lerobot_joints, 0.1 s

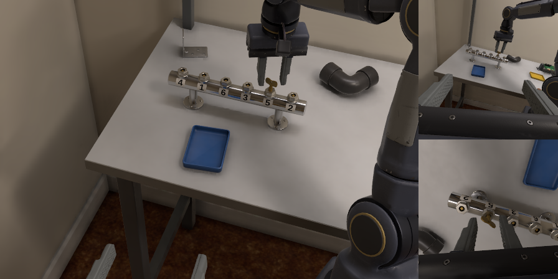R joints 40 4 3 92 -17 72 34, 328 -496 121, 0 0 -100, 92 39 0, 34. L joints 2 2 1 119 65 71 70, 360 46 255, 9 -98 -18, -98 -12 13, 110. Torso joints 430. Camera 185 394 894, 20 -65 -73, -95 -31 2
{"right_j1.pos": 40.1, "right_j2.pos": 4.2, "right_j3.pos": 2.9, "right_j4.pos": 92.4, "right_j5.pos": -16.8, "right_j6.pos": 71.7, "right_j7.pos": 33.8, "right_grip.pos": 31, "left_j1.pos": 1.9, "left_j2.pos": 1.9, "left_j3.pos": 1.2, "left_j4.pos": 119.1, "left_j5.pos": 65.5, "left_j6.pos": 70.6, "left_j7.pos": 70.0, "left_grip.pos": 100, "t1.pos": 429.8}

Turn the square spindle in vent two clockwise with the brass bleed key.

{"right_j1.pos": 40.6, "right_j2.pos": 4.3, "right_j3.pos": 3.6, "right_j4.pos": 92.3, "right_j5.pos": -16.9, "right_j6.pos": 71.9, "right_j7.pos": 7.9, "right_grip.pos": 31, "left_j1.pos": 1.9, "left_j2.pos": 1.9, "left_j3.pos": 1.2, "left_j4.pos": 119.1, "left_j5.pos": 65.5, "left_j6.pos": 70.6, "left_j7.pos": 70.0, "left_grip.pos": 100, "t1.pos": 429.8}
